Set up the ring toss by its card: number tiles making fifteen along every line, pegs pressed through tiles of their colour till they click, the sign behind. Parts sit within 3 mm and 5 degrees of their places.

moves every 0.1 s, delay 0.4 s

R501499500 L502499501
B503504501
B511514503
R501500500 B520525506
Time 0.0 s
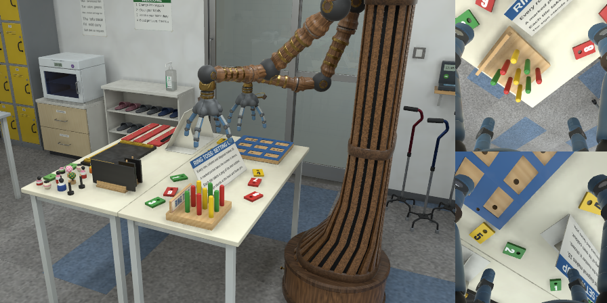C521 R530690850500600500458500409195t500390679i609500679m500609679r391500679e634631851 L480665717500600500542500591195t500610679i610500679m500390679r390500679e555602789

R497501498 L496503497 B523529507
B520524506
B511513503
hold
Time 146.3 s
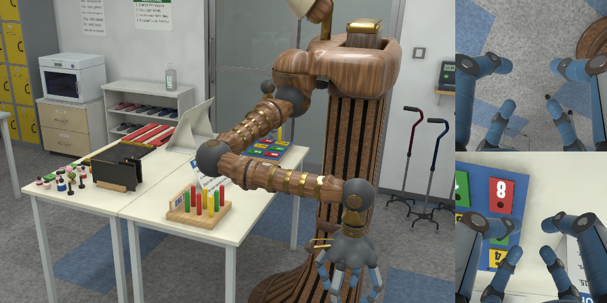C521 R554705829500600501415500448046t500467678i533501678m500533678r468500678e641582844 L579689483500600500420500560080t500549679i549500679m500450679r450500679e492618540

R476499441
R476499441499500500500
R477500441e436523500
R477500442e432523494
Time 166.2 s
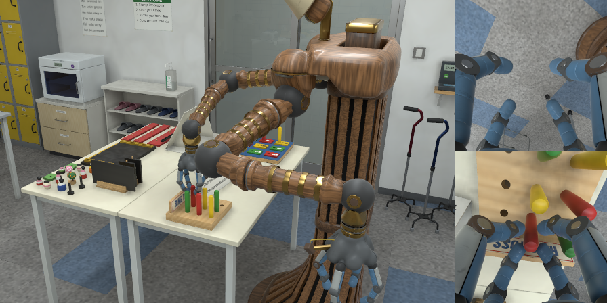C521 R464718691500600500415500447029t500475679i525500679m500524679r475500679e506615781 L579690483500600500420500560080t500549679i549500679m500450679r450500679e493618540

Rt500505500i495500500m501495500r506500500
Rt500503498i494500497m501494497r506500497
Rt500511493i482500489m500482489r517500489
Rt500519488i472500481m500472481r528500481
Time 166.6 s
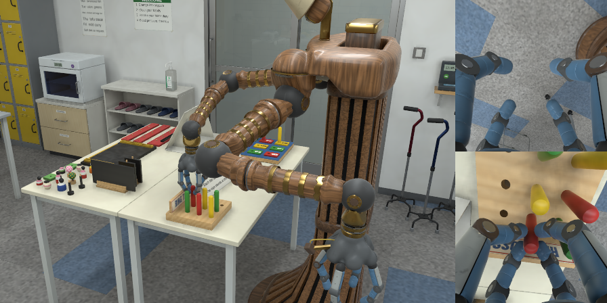C521 R463719692500600500415500447020t500480679i520500679m499519679r481500679e506615781 L579690483500600500420500560080t500549679i549500679m500450679r450500679e493618540

Rt500521487i469501479m500470479r530500479
R502498500
R502491500
R501483501
R501472503m501471480
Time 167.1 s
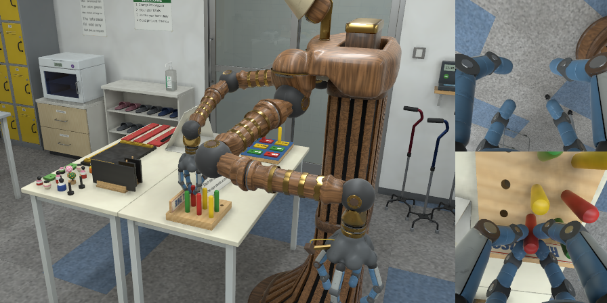C521 R463719692500600500415500447016t500481678i518499678m499517678r483500678e506615781 L579690483500600500420500560080t500549679i549500679m500450679r450500679e493618540

R503462506e501479508
R506457515e504472515
R509456527e510472525
R513456542e519473538
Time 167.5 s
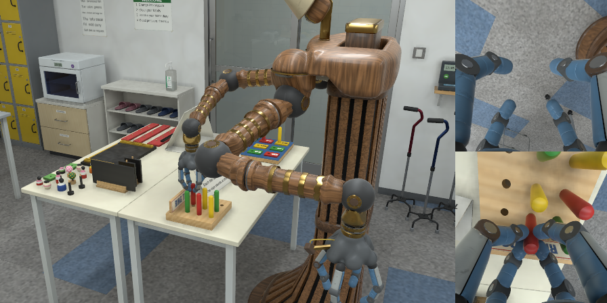C521 R464714692500600500415500447015t500482678i518500678m499517678r483500678e506612783 L579690483500600500420500560080t500549679i549500679m500450679r450500679e493618540

R516456553e527473545
R518457558e533473548
R519457560e538472547
R519459561e542473545
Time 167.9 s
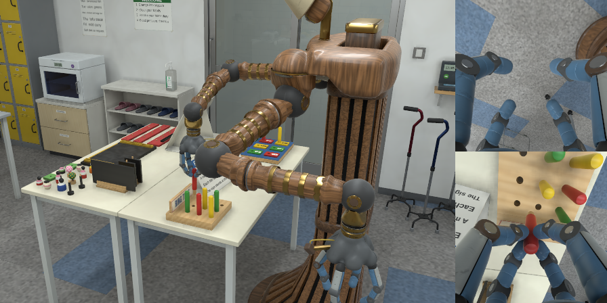C521 R466695700499600500415499447015t500482678i518500678m499517678r483500678e512599795 L579690483500600500420500560080t500549679i549500679m500450679r450500679e493618540

R519463560e544477541
R519474560e546482538
R519486561e547491535
R519494562e548496532
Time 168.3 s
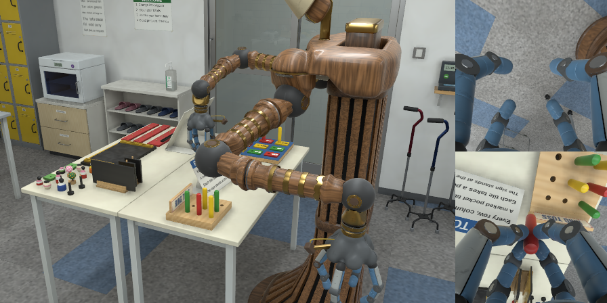C521 R474676726499600500415499447015t500482678i518500678m499517678r483500678e529587817 L579690483500600500420500560080t500549679i549500679m500450679r450500679e493618540

R518498561e548499529
R518500560e547501525
R519500560e547499521
R519500560e547500518
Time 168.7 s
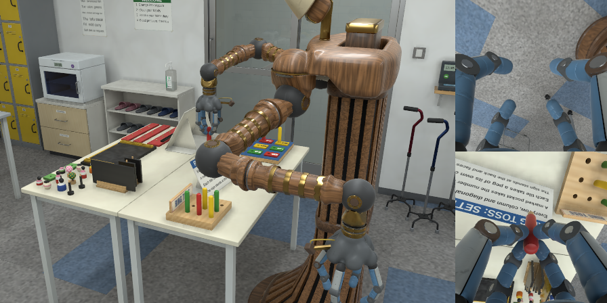C521 R482667752499600500415499447015t500482678i518500678m499517678r483500678e552582834 L579690483500600500420500560080t500549679i549500679m500450679r450500679e493618540

R519499560e546501515
R519499560i470499479m502471480e545500512
R519500560e542500509
R519500560e541499507
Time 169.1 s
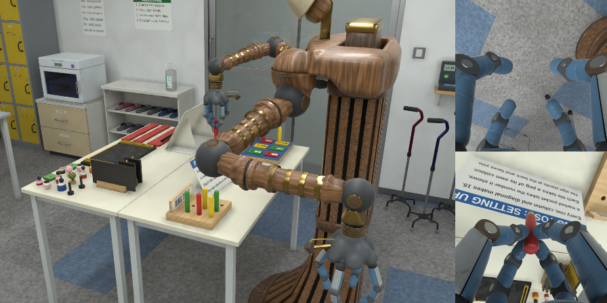C521 R490667779500600500415500447015t500482678i518500678m499517678r483500678e574582844 L579690483500600500420500560080t500549679i549500679m500450679r450500679e493618540

R519499560e538501505
R519499560e533502503
R518500559e531502502
R518501560e528502501
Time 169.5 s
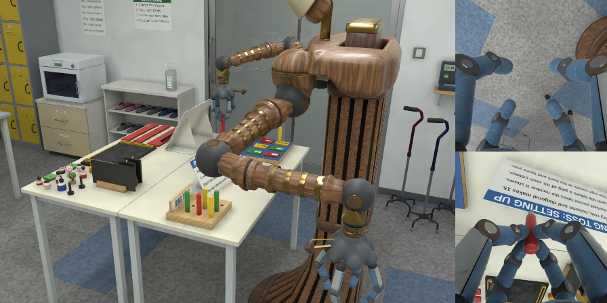C521 R497667802500600500415500447015t500482678i518499678m500517678r483500678e590582848 L579690483500600500420500560080t500549679i549500679m500450679r450500679e493618540

R519503560e523503500
R519508560e520507500
R519516560e517514501
R519526559e513517501
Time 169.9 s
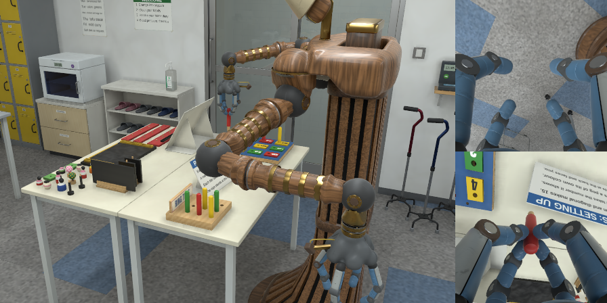C521 R506667831500600499415500447015t500482678i518499678m500517678r483500678e609584849 L579690483500600500420500560080t500549679i549500679m500450679r450500679e493618540

R519534559e508521501
R518540559e503524501
R517541559e500526501
R517543556e496527500
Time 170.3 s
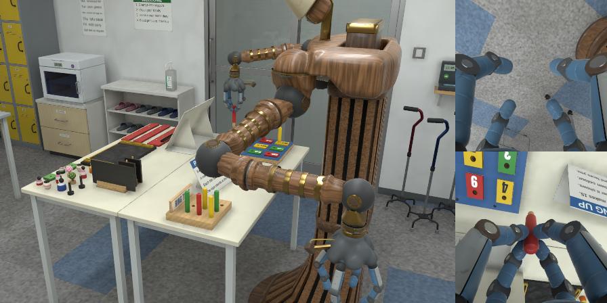C521 R514672858500600499415500447015t500482678i518499678m500517678r483500678e617589849 L579689483500600500420500560080t500549679i549500679m500450679r450500679e493618540

R516541550e492527500
R512536538r528500481e490523500
R508531525e490519500
R503519513
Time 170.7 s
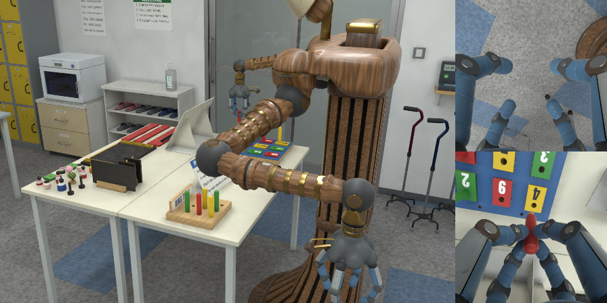C521 R522690884500600499415499447015t500482678i518499678m500517678r483500678e617601850 L579690483500600500420500560080t500549679i549500679m500450679r450500679e493618540

R501511503
R500505499
hold
hold
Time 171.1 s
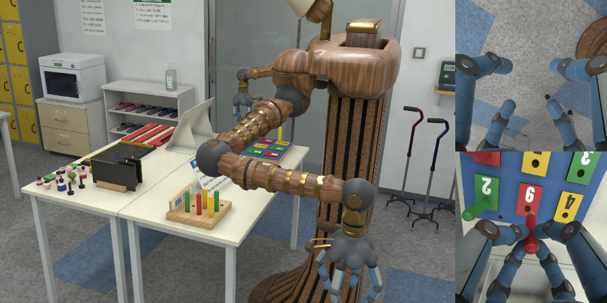C521 R527705899500600499415500447015t500482678i518499678m500516678r483500678e614609849 L579689484500600500420500560080t500549679i549500679m500450679r450500679e493618540

hold
hold
R500499499
R500499498
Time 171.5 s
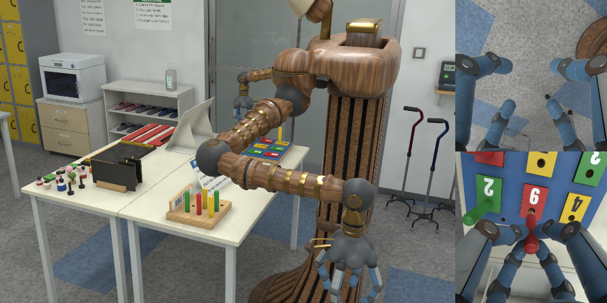C521 R527707900500600500415500447015t500482678i518499678m500516678r483500678e614610849 L579689483500600500420500560080t500549679i549500679m500450679r450500679e493618540

hold
hold
hold
R501505500
R501511500
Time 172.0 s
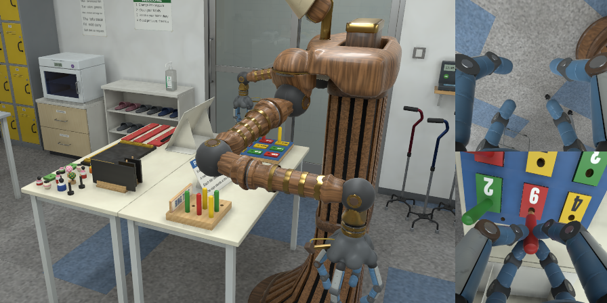C521 R526707899500600500415500447015t500482678i518499678m500516678r483500678e614610849 L579689483500600500420500560080t500549679i549500679m500450679r450500679e493618540

R501512499
R501509499
R501507500
R501505500
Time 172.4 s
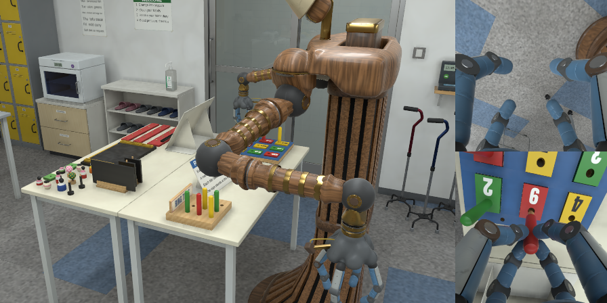C521 R526709899500600500415500447015t500482678i518499678m500516678r483500678e614611849 L579689483500600500420500560080t500549679i549500679m500450679r450500679e493618540

R501503499
hold
hold
R501499500
